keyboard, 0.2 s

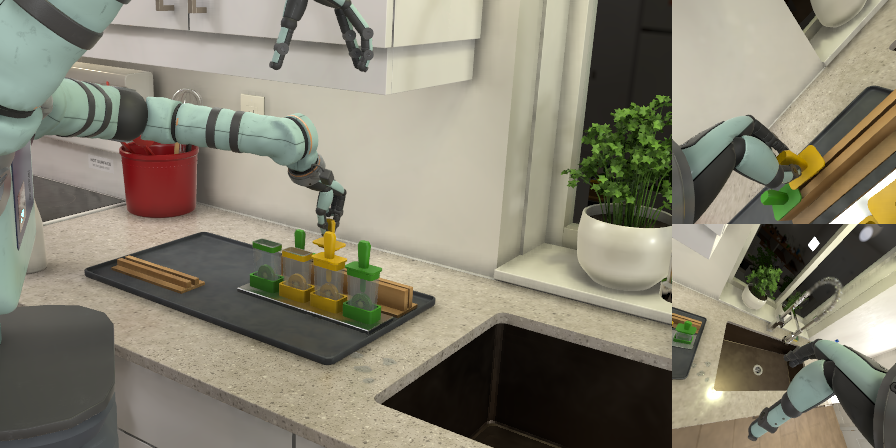R -17 100 963, 0 100 0, 97 0 26, 81, tips 13 -10 103, 18 89 104, 3 90 105. L 0 445 1417, 0 100 0, -60 0 -80, 3, tips 12 -25 104, 14 -45 105, 5 -36 59. Base. Camera 563, 1 29 96, 100 -2 0

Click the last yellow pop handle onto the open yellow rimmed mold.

L> a11 r30 s12 x3 middle 0 0 -2
